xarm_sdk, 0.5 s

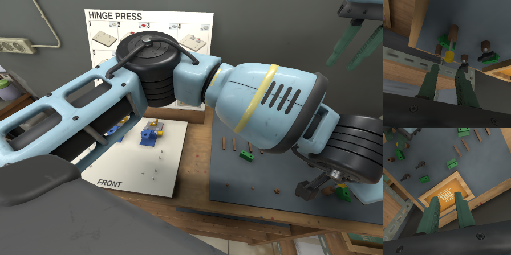R 600 -142 294, -1 0 -100, 13 99 0, 25. L 456 -246 114, 36 -60 -72, 85 52 0, 28. Base. Head 23 48. Camera 199 31 424, 62 26 -74, 39 -92 0
right.set_servo_cartesian([599.5, -142.2, 294.5, -179.9, -0.3, 172.4])
right.set_gripper_position(194)
left.set_servo_cartesian([456.4, -245.5, 114.1, -179.8, 44.2, 121.5])
left.set_gripper_position(216)
base.move(0.0, 0.0, 0.0)
head.move(22.9, 48.0)

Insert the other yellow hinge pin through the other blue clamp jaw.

right.set_servo_cartesian([599.3, -142.0, 294.5, -179.9, -0.3, 172.4])
left.set_servo_cartesian([458.9, -252.0, 111.1, -179.6, 45.2, 120.9])
base.move(0.0, 0.2, 0.0)
